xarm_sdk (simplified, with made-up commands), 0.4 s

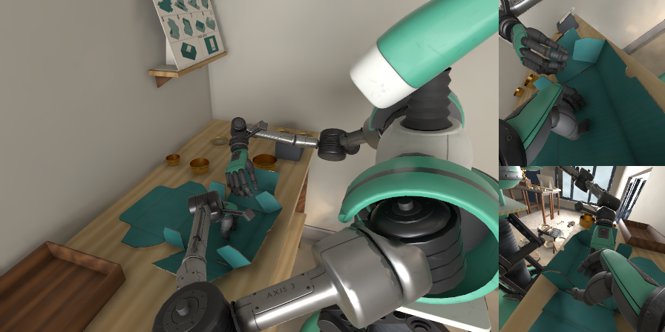R 447 -119 86, -49 11 -86, -3 99 15, 34, tips 15 22 125, 21 71 125, 3 72 125, -12 72 122, -28 73 109. L 457 19 16, 1 -1 -100, -18 98 -2, 28, tips 15 -29 122, 21 -72 124, 4 -72 125, -12 -76 122, -28 -78 110. Base. Camera 126 541 628, 38 -76 -52, -90 -44 -1
right.set_servo_cartesian([447.1, -119.4, 85.6, 170.5, -28.8, -173.5])
right.set_gripper_position(299)
right.move_thumb(15.0, 22.5, 124.7)
right.move_index(21.2, 71.0, 125.4)
right.move_middle(3.5, 71.5, 125.3)
right.move_ring(-12.4, 71.6, 121.6)
right.move_little(-27.6, 73.1, 109.3)
left.set_servo_cartesian([456.6, 19.0, 16.2, -179.1, 0.6, -169.4])
left.set_gripper_position(246)
left.move_thumb(15.1, -29.1, 122.4)
left.move_index(20.8, -71.7, 124.3)
left.move_middle(4.3, -72.3, 124.6)
left.move_ring(-12.2, -75.7, 121.5)
left.move_little(-27.6, -77.6, 109.7)
base.move(0.0, 0.0, 0.0)

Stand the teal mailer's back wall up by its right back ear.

right.set_servo_cartesian([504.5, -119.4, 105.5, 174.4, -15.3, -174.5])
right.set_gripper_position(300)
right.move_thumb(15.7, 22.4, 124.4)
right.move_index(21.1, 71.8, 126.3)
right.move_middle(3.5, 71.6, 125.3)
right.move_ring(-12.9, 71.9, 121.7)
right.move_little(-27.5, 73.2, 109.3)
left.set_servo_cartesian([455.1, 23.2, 1.4, -180.3, 0.2, -169.4])
left.set_gripper_position(361)
left.move_thumb(15.0, -19.3, 124.4)
left.move_index(20.8, -73.9, 125.3)
left.move_middle(4.2, -74.3, 125.5)
left.move_ring(-12.1, -75.8, 121.5)
left.move_little(-27.7, -77.7, 109.7)
base.move(0.0, 0.1, 0.0)
